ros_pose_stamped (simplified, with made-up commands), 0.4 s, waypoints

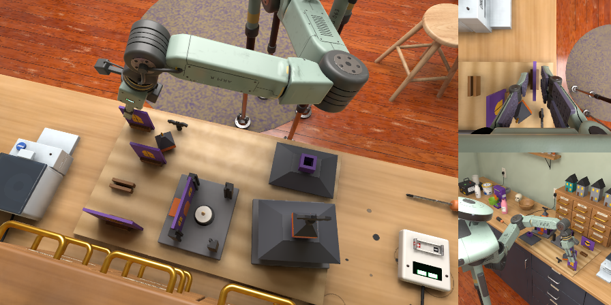R 704 -163 103, 11 -40 -91, -96 -27 0, 24. Base. Camera 920 242 713, -35 -21 -91, -51 86 -1
pose: {position: {x: 0.7035, y: -0.1629, z: 0.1032}, orientation: {x: 0.777, y: -0.591, z: 0.172, w: 0.129}}
gripper: {position: 0.0236}
base: {forward: 0.0000, left: 0.0000, turn_left: 0.000}

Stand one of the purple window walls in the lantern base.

pose: {position: {x: 0.7036, y: -0.1628, z: 0.0783}, orientation: {x: 0.777, y: -0.591, z: 0.172, w: 0.129}}
base: {forward: 0.0002, left: -0.0001, turn_left: 0.000}
